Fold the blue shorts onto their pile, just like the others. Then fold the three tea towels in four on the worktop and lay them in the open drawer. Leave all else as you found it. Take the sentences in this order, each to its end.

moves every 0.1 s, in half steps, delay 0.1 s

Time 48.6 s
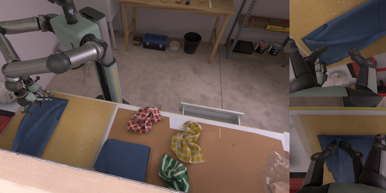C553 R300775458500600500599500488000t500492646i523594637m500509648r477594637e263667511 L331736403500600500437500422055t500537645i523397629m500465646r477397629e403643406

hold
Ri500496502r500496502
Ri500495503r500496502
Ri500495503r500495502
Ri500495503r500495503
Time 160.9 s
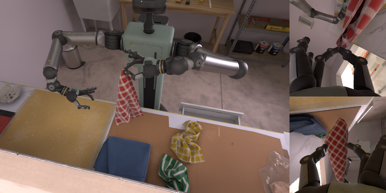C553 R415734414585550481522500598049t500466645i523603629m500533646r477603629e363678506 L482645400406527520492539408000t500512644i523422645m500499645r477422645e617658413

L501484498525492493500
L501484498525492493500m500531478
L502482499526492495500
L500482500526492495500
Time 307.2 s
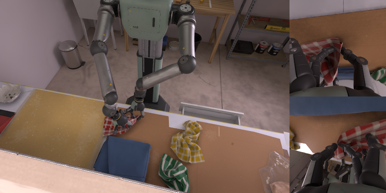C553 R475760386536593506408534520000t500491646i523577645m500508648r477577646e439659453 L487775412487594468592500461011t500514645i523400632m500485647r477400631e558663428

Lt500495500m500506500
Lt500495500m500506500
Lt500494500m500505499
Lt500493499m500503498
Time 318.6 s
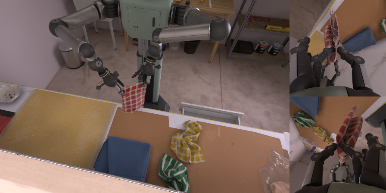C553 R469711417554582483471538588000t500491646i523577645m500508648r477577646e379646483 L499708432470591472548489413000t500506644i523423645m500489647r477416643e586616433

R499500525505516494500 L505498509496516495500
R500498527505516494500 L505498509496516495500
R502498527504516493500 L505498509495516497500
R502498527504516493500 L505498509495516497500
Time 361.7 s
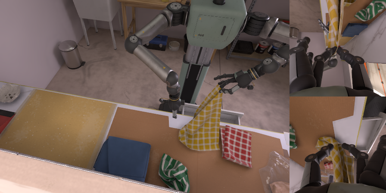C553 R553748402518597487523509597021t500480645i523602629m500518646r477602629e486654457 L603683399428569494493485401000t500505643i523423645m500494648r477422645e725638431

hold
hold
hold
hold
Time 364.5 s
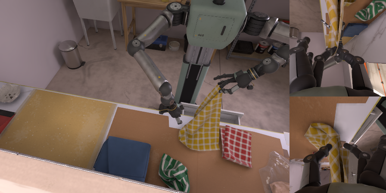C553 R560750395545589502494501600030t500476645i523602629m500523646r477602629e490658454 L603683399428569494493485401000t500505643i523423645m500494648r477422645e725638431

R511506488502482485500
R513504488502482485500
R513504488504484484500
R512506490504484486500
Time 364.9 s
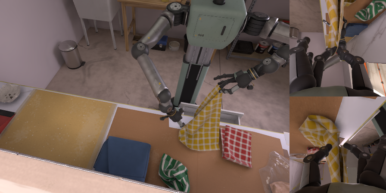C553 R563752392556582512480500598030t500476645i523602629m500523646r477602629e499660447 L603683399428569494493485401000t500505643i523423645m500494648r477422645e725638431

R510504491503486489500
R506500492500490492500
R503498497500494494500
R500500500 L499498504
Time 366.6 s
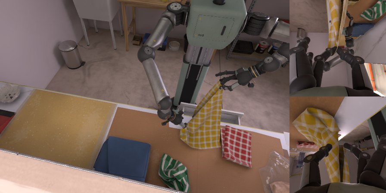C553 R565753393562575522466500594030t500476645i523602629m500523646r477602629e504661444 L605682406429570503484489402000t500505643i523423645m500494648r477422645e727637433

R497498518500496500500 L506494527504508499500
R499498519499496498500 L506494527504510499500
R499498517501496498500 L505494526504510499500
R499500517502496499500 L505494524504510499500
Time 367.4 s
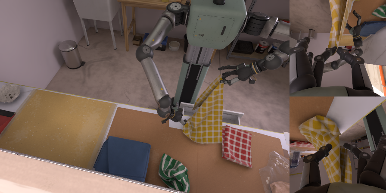C553 R565753398562575526462500592030t500476645i523602629m500523646r477602629e502661446 L608680415431571515473494404000t500505643i523423645m500494648r477422645e728636434

hold
L499498502
hold
hold
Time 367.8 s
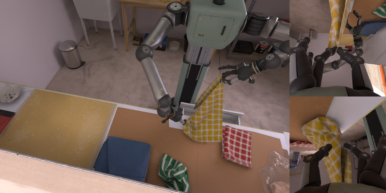C553 R565753399562574526462500592030t500476645i523602629m500523646r477602629e502661446 L608680415431571515473494404000t500505643i523423645m500494648r477422645e728636434

R499498504
hold
hold
hold
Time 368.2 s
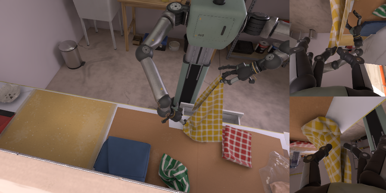C553 R565753399562574526462500592030t500476645i523602629m500523646r477602629e501661446 L608680415431571515473494404000t500505643i523423645m500494648r477422645e728636434

hold
hold
hold
hold
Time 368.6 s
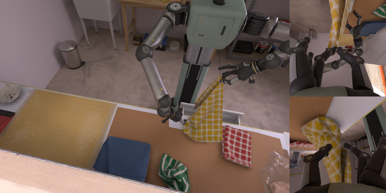C553 R565753399562574526462500592030t500476645i523602629m500523646r477602629e501661446 L608680415431571515473494404000t500505643i523423645m500494648r477422645e728636434

hold
hold
hold
hold
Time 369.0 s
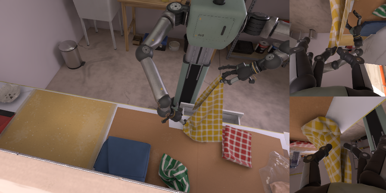C553 R565753399562574526462500592030t500476645i523602629m500523646r477602629e501661446 L608680415431571515473494404000t500505643i523423645m500494648r477422645e728636434

hold
hold
hold
hold
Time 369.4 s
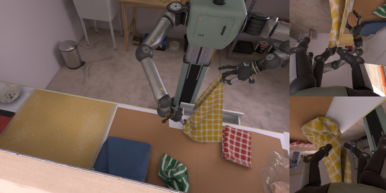C553 R565753399562574526462500592030t500476645i523602629m500523646r477602629e501661446 L608680415431571515473494404000t500505643i523423645m500494648r477422645e728636434

hold
hold
R501496512501500498500
R504494522501500496500
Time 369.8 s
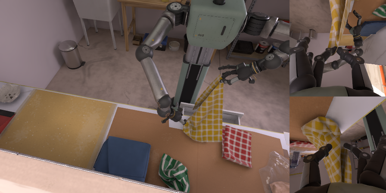C553 R565753399562574526462500592030t500476645i523602629m500523646r477602629e501661446 L608680415431571515473494404000t500505643i523423645m500494648r477422645e728636434

R507492531502500493500
R511490536502500493500
R514490540502500493500
R516492539504500491500
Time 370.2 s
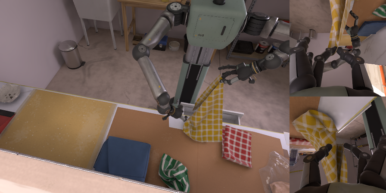C553 R568751407565571527461500592030t500476645i523602629m500523646r477602629e495662451 L608680415431571515473494404000t500505643i523423645m500494648r477422645e728636434

R518494534504500493500
R522494531502500493500
R527494528502500493500
R531494526503500495500
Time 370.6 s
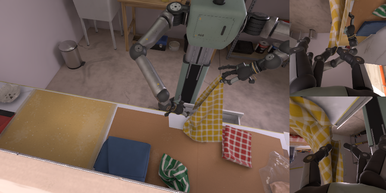C553 R572750412569567528462500592030t500476645i523602629m500523646r477602629e493664453 L608680415431571515473494404000t500505643i523423645m500494648r477422645e728636434

R528496519503500495500
R520498513
R511498509
hold
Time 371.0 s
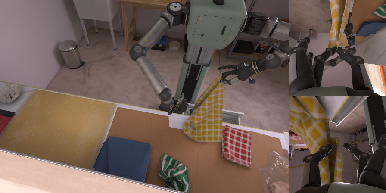C553 R577750416571564530462500592030t500476645i523602629m500523646r477602629e492667454 L608680415431571515473494404000t500505643i523423645m500494648r477422645e728636434

hold
hold
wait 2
R498500501
hold
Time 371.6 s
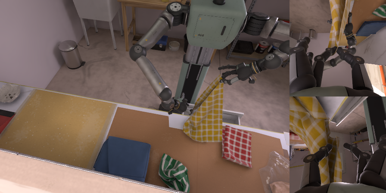C553 R577750416571564529462500592030t500476645i523602629m500523646r477602629e492667455 L608680415431571515473494404000t500505643i523423645m500494648r477422645e728636434

hold
hold
R506502505
R512508507
R517512508
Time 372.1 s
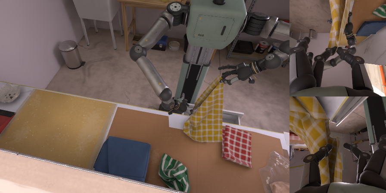C553 R578750416571564530462500592030t500476645i523602629m500523646r477602629e493667454 L608680415431571515473494404000t500505643i523423645m500494648r477422645e728636434

R519514507
R519516509
R519514509
R517512508
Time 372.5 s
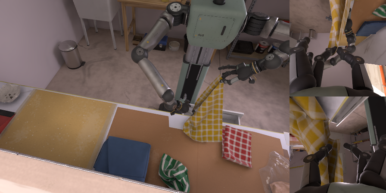C553 R583754417571564530462500592030t500476645i523602629m500523646r477602629e495670454 L608680415431571515473494404000t500505643i523423645m500494648r477422645e728636434

R512510507
R508506506
hold
R499498502 L499498502
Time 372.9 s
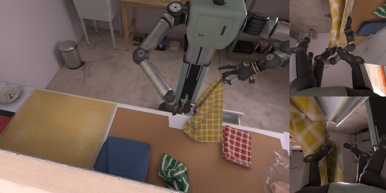C553 R585756418571564530461500592030t500476645i523602629m500523646r477602629e496672453 L608680415431571515473494404000t500505643i523423645m500494648r477422645e728636434

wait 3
Rt500503500m500497500
Rt500505500m500496500
hold
Rt500505500m500496500
Rt500505500m500496500
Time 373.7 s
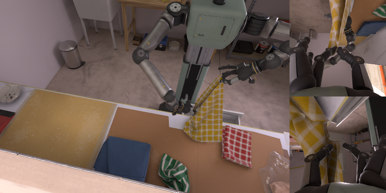C553 R585756418571564530462500592023t500479645i523602629m500520646r477602629e496671453 L608680415431571515473494404000t500505643i523423645m500494648r477422645e728636434

Rt500505500m500496500
Rt500505500m500496500
Rt500505500m500496500
Rt500505500m500496500
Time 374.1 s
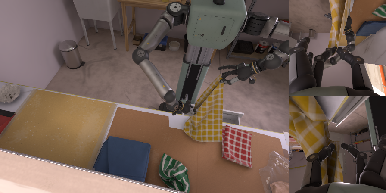C553 R585756418571564530462500592014t500484645i523602629m500516646r477602629e496671453 L608680415431571515473494404000t500505643i523423645m500494648r477422645e728636434

Rt500505500m500496500
Rt500505500m500496500
Rt500505500m500496500
Rt500505500m500496500
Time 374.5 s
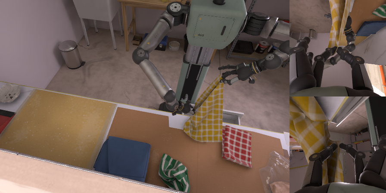C553 R585756418571564530462500592004t500490645i523602629m500511646r477602629e496671453 L608680415431571515473494404000t500505643i523423645m500494648r477422645e728636434

Rm500496500
Rt500505500m500495500
Rt500506499m500494499
Rt500503499m500497499
Rt500512494i500498502m500483492r500499501
Rt500520489i500494505m500470484r500496504
Rt500526484m500462475r500493506
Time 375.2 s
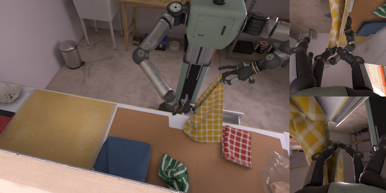C553 R585756418571564530462500592000t500492646i523602630m500510648r477602629e496671453 L608680415431571515473494404000t500505643i523423645m500494648r477422645e728636434

Ri500494505r500493506
Ri500494505r500493505
Ri500493505r500493505
Ri500493505
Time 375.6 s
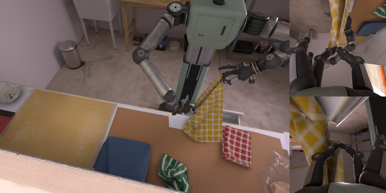C553 R585756418571564530462500592000t500493646i523594636m500510647r477593637e496671453 L608680415431571515473494404000t500505643i523423645m500494648r477422645e728636434

Rr500493504
Ri500495503
Ri500497502r500495503
Ri500497501r500495503
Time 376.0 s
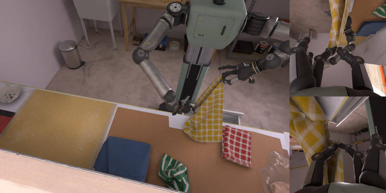C553 R585756418571564530462500592000t500493646i523588640m500510647r477586641e496671453 L608680415431571515473494404000t500505643i523423645m500494648r477422645e728636434

Ri500498501r500495503
Ri500498501r500497501
Ri500496502
Rt500523486i500498501m500466479r500502499
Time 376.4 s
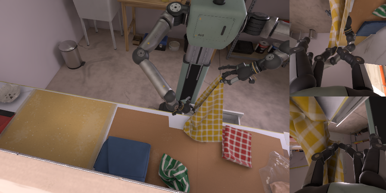C553 R585756418571564530462500592000t500493646i523585642m500510647r477581644e496671453 L608680415431571515473494404000t500505643i523423645m500494648r477422645e728636434

Rt500509494i500507495m500482490r500511494
Rt500493498i500517489m500501498r500516490
Rt500487499i500518488m500509499r500516488
Rt500486500i500512491m500511500r500512490
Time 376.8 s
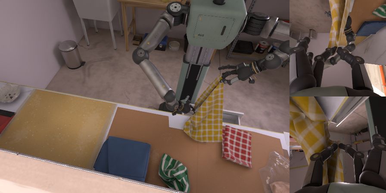C553 R585756418571564530462500592002t500490644i523594636m500509646r477593637e496671453 L608680415431571515473494404000t500505643i523423645m500494648r477422645e728636434

Ri500506495
Rt500495500m500504500r500504497
Rt500499500m500501500
hold
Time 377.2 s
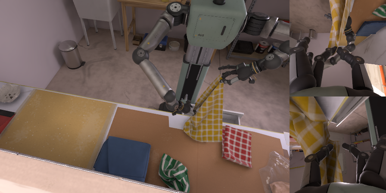C553 R585756418571564530462500592023t500479645i523602629m500520646r477603629e496671453 L608680415431571515473494404000t500505643i523423645m500494648r477422645e728636434

hold
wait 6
R503498503
R508498506
R510498507
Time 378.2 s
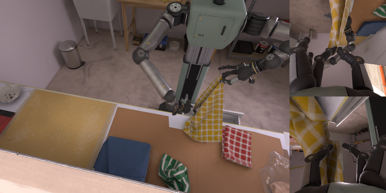C553 R585756418571564529462500592023t500479645i523602629m500520646r477603629e496672453 L608680415431571515473494404000t500505643i523423645m500494648r477422645e728636434

R512498507
R510498505
R508498506
R506498505
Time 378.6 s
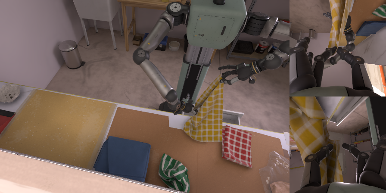C553 R587756419571564530462500592023t500479645i523602629m500520646r477603629e497672453 L608680415431571515473494404000t500505643i523423645m500494648r477422645e728636434

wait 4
Rt500503500m500498500
Rt500505500m500496500
hold
Rt500505500m500496500
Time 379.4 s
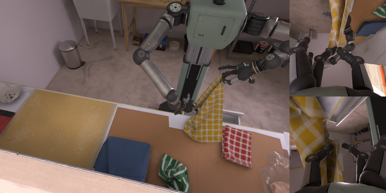C553 R588756419571564530462500592019t500481645i523602629m500518646r477603629e497672453 L608680415431571515473494404000t500505643i523423645m500494648r477422645e728636434

Rt500505500m500496500
Rt500505500m500496500
Rt500505500m500496500
Rt500505500m500496500
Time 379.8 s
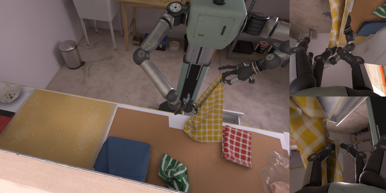C553 R588756419571564530462500592009t500486645i523602629m500513646r477603629e497672453 L608680415431571515473494404000t500505643i523423645m500494648r477422645e728636434

Rt500505500m500496500
Rt500505500m500496500
Rt500505500m500496500
Rt500505500m500495500
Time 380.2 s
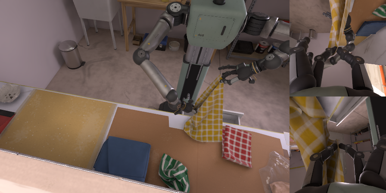C553 R588756419571564530462500592001t500491646i523602629m500510647r477603629e497672453 L608680415431571515473494404000t500505643i523423645m500494648r477422645e728636434

Rt500506500m500494500
Rt500503499m500497499
Rt500513494i500499501m500483492r500498501
Rt500522488i500496504m500470483r500496504
Rt500528483i500493506m500461474r500494505
Ri500493506r500494505
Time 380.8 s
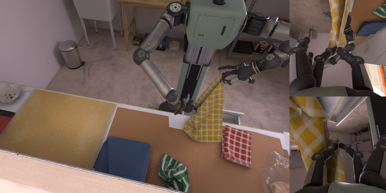C553 R588756419571564530462500592000t500493646i523599632m500510648r477599632e497672453 L608680415431571515473494404000t500505643i523423645m500494648r477422645e728636434

Ri500493505m500461475r500494505
Ri500493505r500494505
Rr500493505
Ri500493504
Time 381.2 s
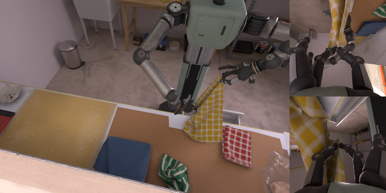C553 R588756419571564530462500592000t500493646i523592638m500510648r477593637e497672453 L608680415431571515473494404000t500505643i523423645m500494648r477422645e728636434

hold
Ri500495503r500497502
Ri500494503r500497502
hold
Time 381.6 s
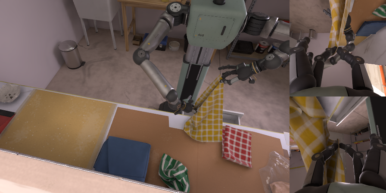C553 R588756419571564530462500592000t500493646i523585642m500510648r477588641e497672453 L608680415431571515473494404000t500505643i523423645m500494648r477422645e728636434

hold
Ri500496501
Ri500496501
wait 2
B496498500
B486492500
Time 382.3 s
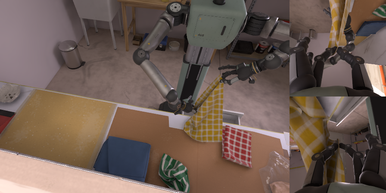C553 R588756419571564530462500592000t500493646i523577645m500510648r477586642e497672453 L608680415431571515473494404000t500505643i523423645m500494648r477422645e728636434

B473484501
B465478501
B465478501
B473484500
